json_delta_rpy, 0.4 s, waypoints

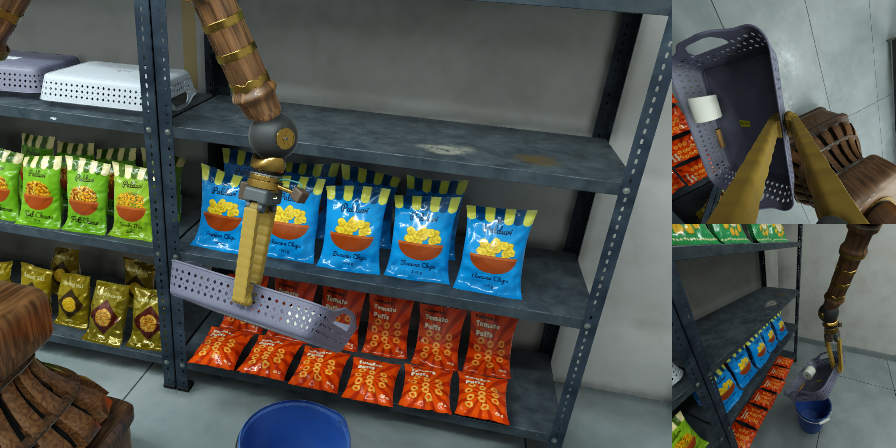R 235 -554 734, -29 7 -95, -93 20 30, 2. Camera -716 -915 1365, 89 17 -42, 22 -97 6

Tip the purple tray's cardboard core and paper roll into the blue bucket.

{"arm": {"position": {"x": -42.0, "y": -20.2, "z": -94.0}, "rotation": {"roll": 1.4, "pitch": 7.8, "yaw": -2.5}, "grip": 0.00}}
